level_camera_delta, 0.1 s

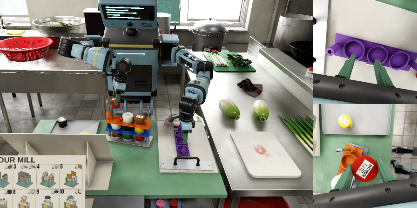R -206 682 1289, -25 96 -7, -29 0 96, 55. L 169 823 1148, 0 100 1, -4 -1 100, 46. Base. Camera 1733, 1 47 88, 100 -3 0

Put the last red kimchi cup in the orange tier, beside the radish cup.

R517493474499485501493 L500500500 B500500500
